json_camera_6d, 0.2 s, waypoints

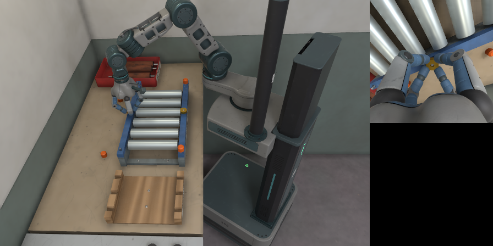R -238 -61 1253, 6 70 71, -96 23 -15, 21, tips 0 -18 157, 21 0 157, 0 23 157, -19 0 157. Base. Camera 933, -5 -70 -71
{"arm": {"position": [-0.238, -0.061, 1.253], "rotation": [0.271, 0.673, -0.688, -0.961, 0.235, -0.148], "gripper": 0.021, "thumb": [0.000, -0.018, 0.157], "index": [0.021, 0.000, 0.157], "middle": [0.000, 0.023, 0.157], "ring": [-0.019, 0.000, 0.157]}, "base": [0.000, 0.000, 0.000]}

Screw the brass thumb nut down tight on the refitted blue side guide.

{"arm": {"position": [-0.243, -0.061, 1.251], "rotation": [-0.204, 0.701, -0.684, -0.978, -0.107, 0.182], "gripper": 0.007, "thumb": [0.000, 0.002, 0.146], "index": [-0.009, 0.000, 0.138], "middle": [-0.001, -0.007, 0.140], "ring": [0.012, 0.000, 0.137]}, "base": [0.000, 0.000, 0.000]}
